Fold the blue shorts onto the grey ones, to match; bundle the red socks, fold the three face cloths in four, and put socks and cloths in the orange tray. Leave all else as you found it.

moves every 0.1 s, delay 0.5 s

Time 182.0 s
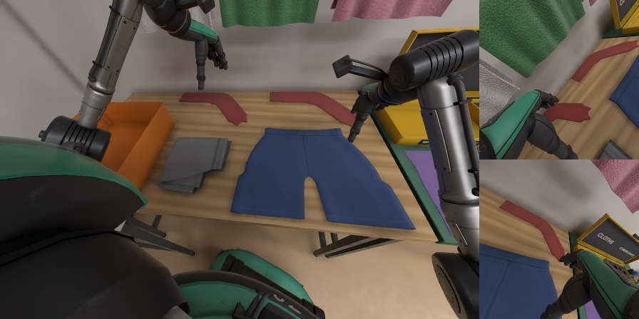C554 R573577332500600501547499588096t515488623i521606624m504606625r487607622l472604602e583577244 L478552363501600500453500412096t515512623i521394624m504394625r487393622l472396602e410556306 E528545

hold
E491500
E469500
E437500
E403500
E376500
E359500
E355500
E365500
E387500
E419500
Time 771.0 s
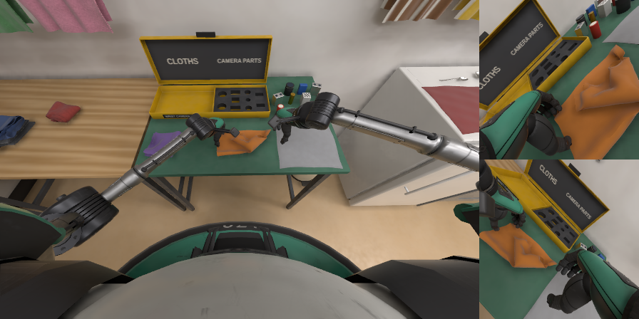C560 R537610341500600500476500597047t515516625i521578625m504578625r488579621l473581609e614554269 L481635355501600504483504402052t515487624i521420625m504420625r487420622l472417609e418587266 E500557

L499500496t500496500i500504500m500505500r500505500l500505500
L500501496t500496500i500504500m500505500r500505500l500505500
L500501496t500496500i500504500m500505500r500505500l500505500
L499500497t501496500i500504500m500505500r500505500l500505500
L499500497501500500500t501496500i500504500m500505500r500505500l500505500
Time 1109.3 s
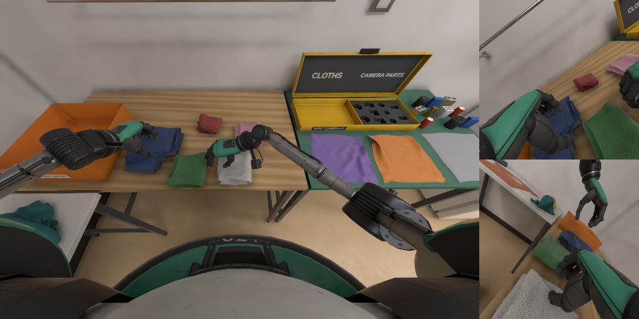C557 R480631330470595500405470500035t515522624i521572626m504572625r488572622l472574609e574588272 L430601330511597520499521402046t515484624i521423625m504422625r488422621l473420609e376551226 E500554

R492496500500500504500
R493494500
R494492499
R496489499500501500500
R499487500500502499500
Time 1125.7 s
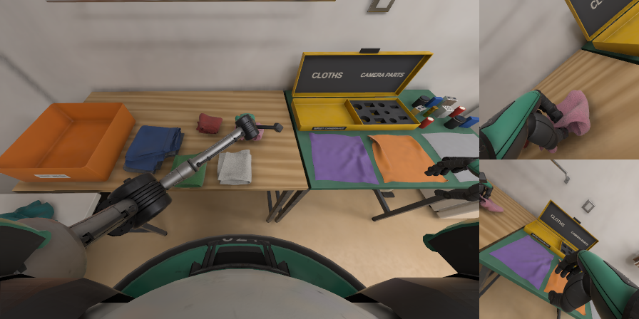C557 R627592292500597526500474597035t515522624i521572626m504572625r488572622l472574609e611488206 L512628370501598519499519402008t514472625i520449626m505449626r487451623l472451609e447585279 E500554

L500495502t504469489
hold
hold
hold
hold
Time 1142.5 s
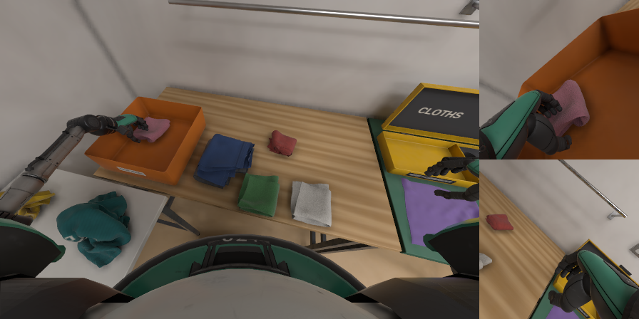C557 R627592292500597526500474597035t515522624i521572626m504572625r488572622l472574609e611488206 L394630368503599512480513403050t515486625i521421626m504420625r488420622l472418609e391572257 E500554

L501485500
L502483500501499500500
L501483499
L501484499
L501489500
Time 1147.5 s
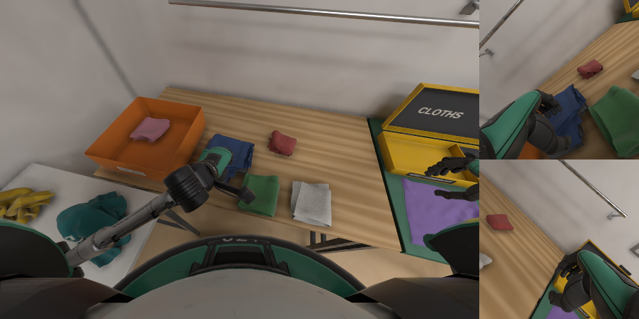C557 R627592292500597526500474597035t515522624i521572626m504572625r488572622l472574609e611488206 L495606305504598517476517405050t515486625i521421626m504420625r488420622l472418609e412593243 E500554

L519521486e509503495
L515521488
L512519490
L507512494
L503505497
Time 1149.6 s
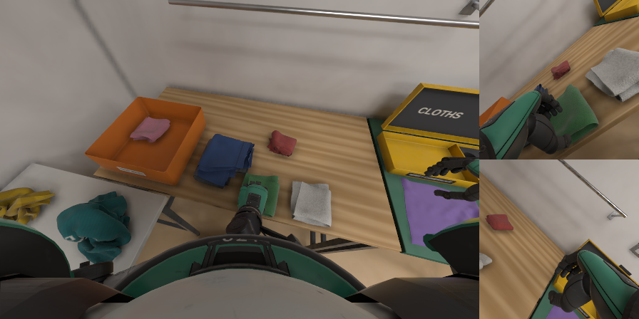C557 R627592292500597526500474597035t515522624i521572626m504572625r488572622l472574609e611488206 L516627291505598517474518405045t515483625i521423626m504423625r488422622l472420609e425599236 E500554

L500505500
L499505500
L499506500
L500506500
L500505500
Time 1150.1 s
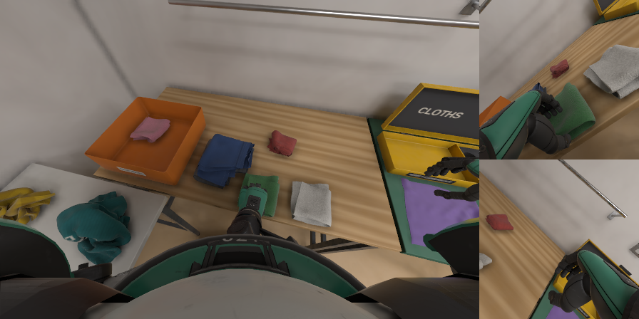C557 R627592292500597526500474597035t515522624i521572626m504572625r488572622l472574609e611488206 L516631290505598518474519405045t515483625i521423626m504423625r488422622l472420609e424599235 E500554

L500504500
L500504500
L500504500
L500503500
L500502500
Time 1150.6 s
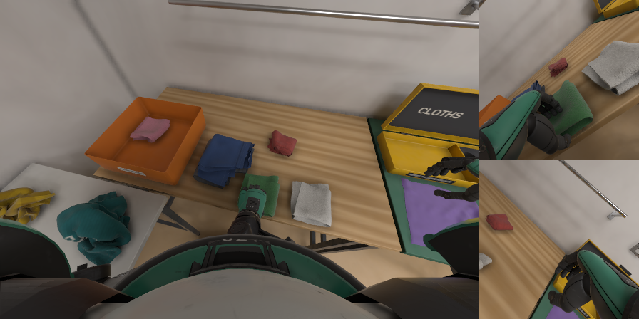C557 R627592292500597526500474597035t515522624i521572626m504572625r488572622l472574609e611488206 L516634290505598518474519405045t515483625i521423626m504423625r488422622l472420609e424599235 E500554

L500502500
hold
Li501500500
hold
hold
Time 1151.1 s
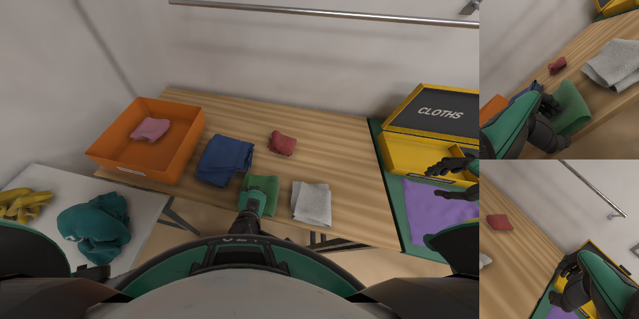C557 R627592292500597526500474597035t515522624i521572626m504572625r488572622l472574609e611488206 L516635291505598519474519405045t515483625i521423626m504423625r488422622l472420609e424599235 E500554

L500501500
L500502500
hold
L500502500
hold
L500503500
Lr499500500
hold
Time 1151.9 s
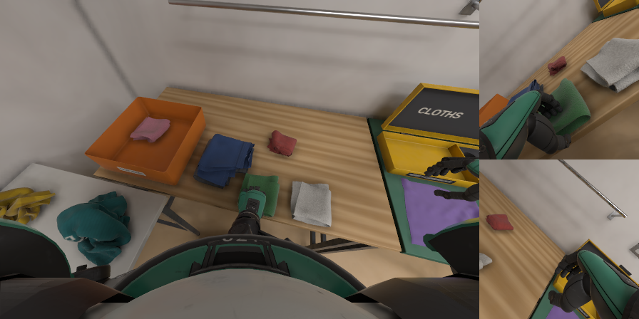C557 R627592292500597526500474597035t515522624i521572626m504572625r488572622l472574609e611488206 L516636291506598519475520405045t515483625i521423625m504423625r488422622l472420609e424599235 E500554

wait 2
L500502501t500496500i500504500m500504501r500504500l500503500
L501503502501500500500t500495500i500505500m500505500r500505500l500504500
L501503502502500499500i500505500r500505500l500504500
L500503502502500499500t500499500i500505500m500505500r500505500l500504500
L500503503503500499500i500506500m500505500r500505500l500505500
L500503504504500499500i500506500m500505500r500505500l500505500
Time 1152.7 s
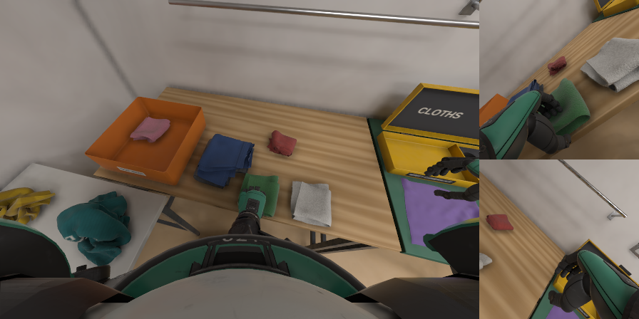C557 R627592292500597526500474597035t515522624i521572626m504572625r488572622l472574609e611488206 L516636291506598519475520405044t515483625i521424625m504424625r487423622l472421609e424599235 E500554

L500503504504500499500i500506500m500505500r500505500l500505500
L500503504505500499500t501497500i500506500m500505500r500505500l500505500
L500503504506500499500i500507500m500505500r500506500l500505500
L500503504507500498500t501496500i500507500m500505500r500506500l500506500
L500503504508500498500i500507500m500505500r500506500l500506500
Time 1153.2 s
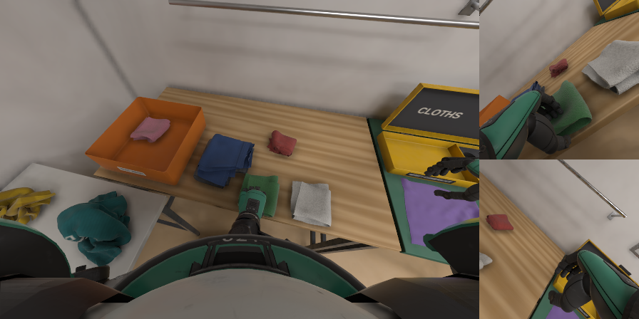C557 R627592292500597526500474597035t515522624i521572626m504572625r488572622l472574609e611488206 L516636292507597524475525406040t514486625i521431626m504430625r487430622l472428609e423599234 E500554

L500503505508500498500t501495500i500508500m500505500r500506500l500506500
L500503505507500499500i500508499m500506500r500506500l500506500
L500503506t502494500i500509499m500506500r500506500l500506500
L500502506t502494500i500508499m500506500r500506500l500506500
Li500507499m500506500r500506500l500506500
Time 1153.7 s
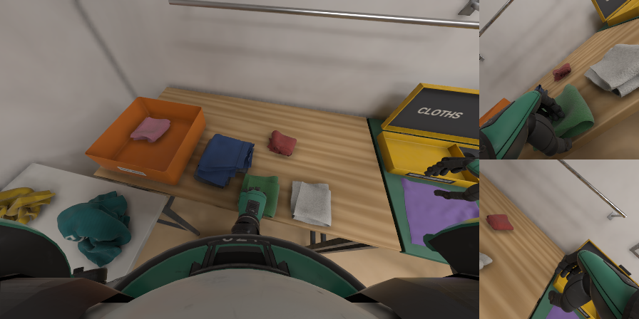C557 R627592292500597526500474597035t515522624i521572626m504572625r488572622l472574609e611488206 L517635293510594533476534409038t514491625i521439626m504437626r487438622l472436609e422599234 E500554

L499502504i500506498m500506499r500506499l500506500
Lt501492500m500506499r500506499l500506500
L500501503m500506499
Lt501483499i499502499m500502499
L500502503t501481499i499503499m500501499
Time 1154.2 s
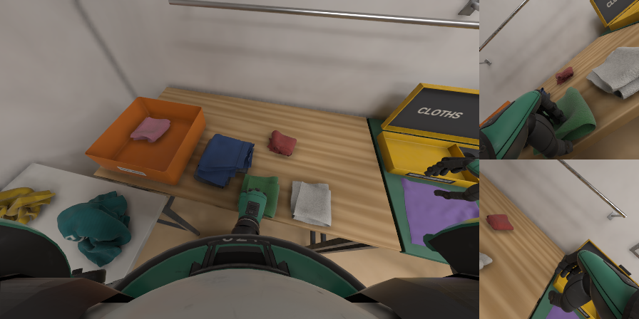C557 R627592292500597526500474597035t515522624i521572626m504572625r488572622l472574609e611488206 L517634294510592537476538411033t514495624i521449626m504445626r487447622l472445610e422599233 E500554

Li499504499m500501499
Lt502481500m500502500
Lt502481499m500503499
Lt502480499m500504499
Lt502479499
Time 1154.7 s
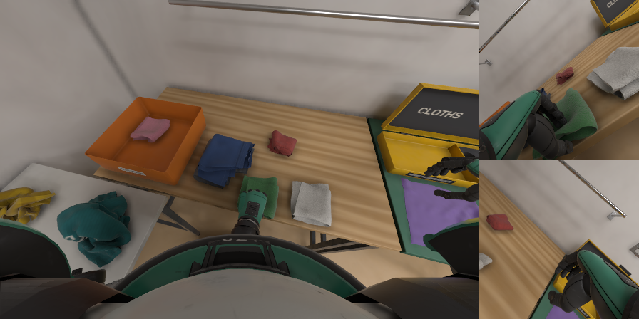C557 R627592292500597526500474597035t515522624i521572626m504572625r488572622l472574609e611488206 L517634293510592537476539411027t514494624i521453624m504451625r487453621l472451610e422598233 E500554

L499501503
L499501502
L499500500t502480498m501503499
L499500499t502480498
L498500498
L498501495t501486499i500503499
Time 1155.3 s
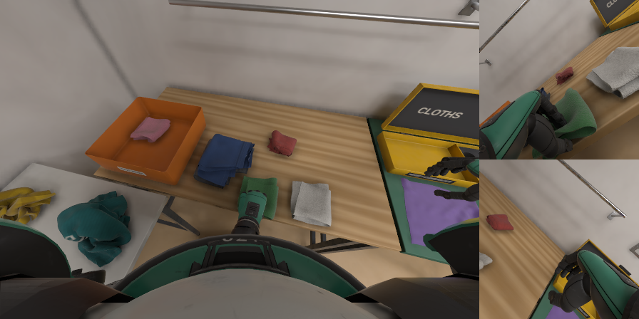C557 R627592292500597526500474597035t515522624i521572626m504572625r488572622l472574609e611488206 L517634293510592537476539411023t514493624i520456623m503453625r487453621l472451610e422598233 E500554

L498500494t501486498
L498500494t502484498i500505498m500504498
L499500495t502483497i499506497
L499500496t503483497i499507497m501505497
Lt503483496
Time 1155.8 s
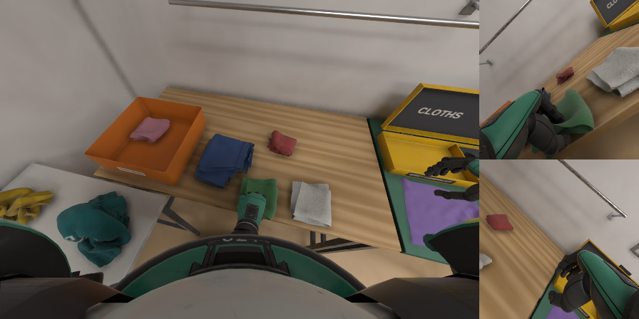C557 R627592292500597526500474597035t515522624i521572626m504572625r488572622l472574609e611488206 L516634291511592538476540411014t514482624i520454624m504453626r487453621l472451610e421598231 E500554

Lt503482496i499509496m501506497
Lt503481496i499510496
Lt504481496m500507497
Lt504480495i499511495m500507496
Lt504479494i499511495m501508496
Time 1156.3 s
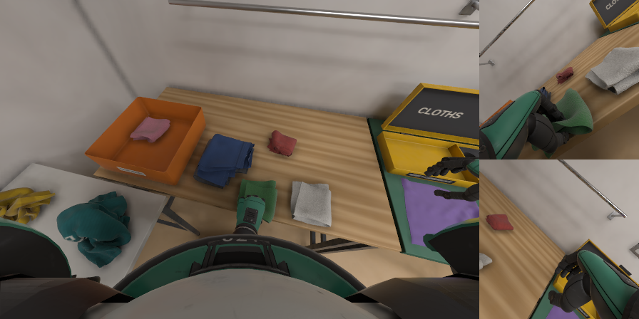C557 R627592292500597526500474597035t515522624i521572626m504572625r488572622l472574609e611488206 L515634289511592538476540411011t513478624i521452625m504451626r487453621l472451610e420598230 E500554

Lt504477494i499511495
Lt505477494i501512495
Lt505476493i500513494m500509495
Lt505475492
Lt505473492i501513494
Lt504472492
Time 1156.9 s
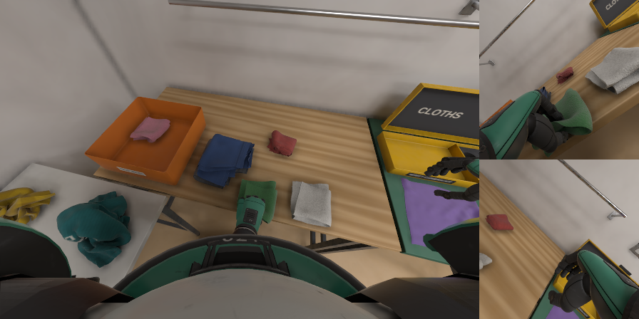C557 R627592292500597526500474597035t515522624i521572626m504572625r488572622l472574609e611488206 L515634289511592539476540411009t512477624i519453624m504451626r487453621l472451610e420598230 E500554

L500500500
L500497500
L500495501
L500493501
L500491502499499500500t504473491
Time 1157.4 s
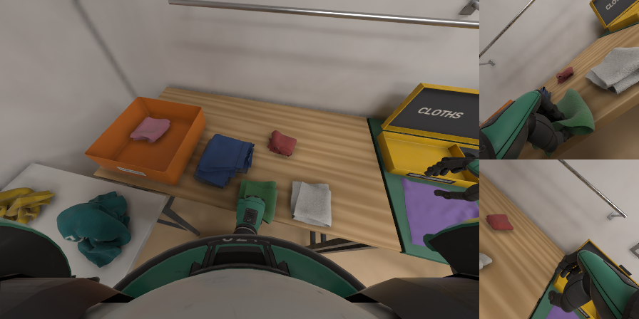C557 R627592292500597526500474597035t515522624i521572626m504572625r488572622l472574609e611488206 L515634289511592539476540411008t514476624i521454624m502453626r487453621l472451610e420598230 E500554

L501489502
L501488503
L501488504
L501488505
L501488505
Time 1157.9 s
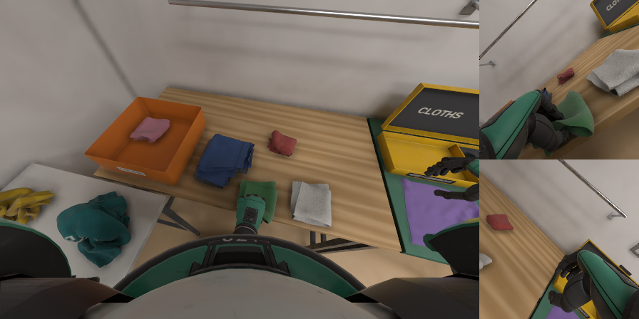C557 R627592292500597526500474597035t515522624i521572626m504572625r488572622l472574609e611488206 L515631289510592538476539411008t514475624i521453624m502452626r487453621l472451610e420598230 E500554

L501489505
L502490505e502501507
L502491505e502501507
L501492506
L501494505
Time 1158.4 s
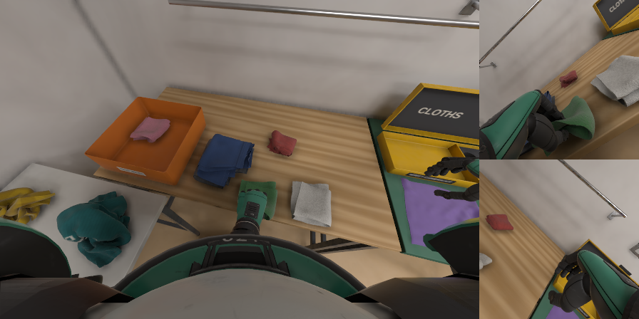C557 R627592292500597526500474597035t515522624i521572626m504572625r488572622l472574609e611488206 L516625291510592538477539411008t514475624i521453624m502452626r487453621l472451610e421598231 E500554

L501496502
hold
hold
L501499501
L505493506498500501500
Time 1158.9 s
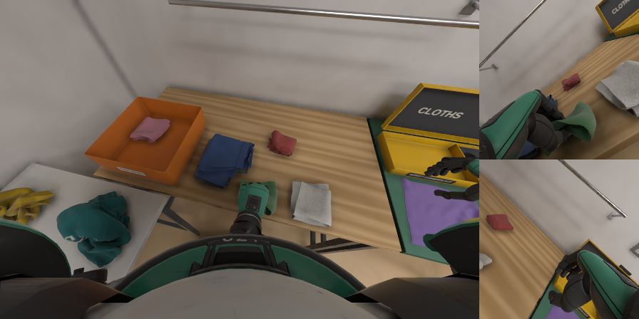C557 R627592292500597526500474597035t515522624i521572626m504572625r488572622l472574609e611488206 L517621294510592538477539411008t514475624i521453624m502452626r487453621l472451610e423599233 E500554

L509486511495500501500
L510482514494500502500
L508482514494500502500
L507482514495500501500
L506481515496500501500
L505481516497500501500
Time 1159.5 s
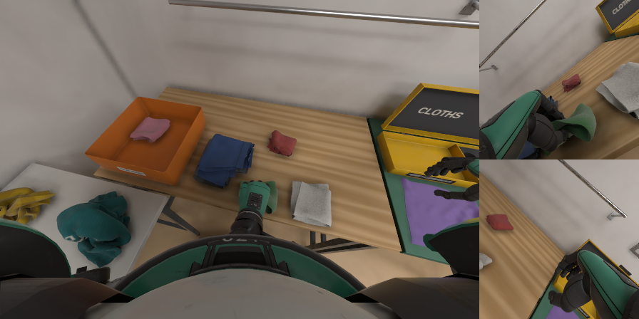C557 R627592292500597526500474597035t515522624i521572626m504572625r488572622l472574609e611488206 L518618296510593536476537410008t514475624i521453624m502452626r487453621l472451610e427600235 E500554

L504480517498500501500
L503479517
L501478518e512498518
L498476520e510497519
L496475521e510496518
